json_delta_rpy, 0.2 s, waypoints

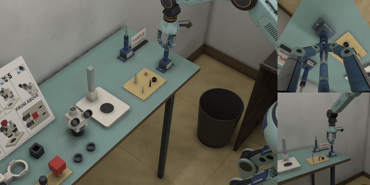R 582 -112 931, 1 0 -100, 0 100 0, 0, tips 0 -9 146, 7 5 146, -6 4 145. Camera 82 1291 2156, 28 -63 -72, -90 -44 3

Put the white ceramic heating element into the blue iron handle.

{"arm": {"position": {"x": -0.1, "y": 0.0, "z": -1.1}, "grip": 0.01, "thumb": {"thumb_x": 0.0, "thumb_y": -2.0, "thumb_z": 0.0}, "index": {"index_x": 2.0, "index_y": 0.5, "index_z": 0.0}, "middle": {"middle_x": -2.0, "middle_y": 0.5, "middle_z": -0.1}}}
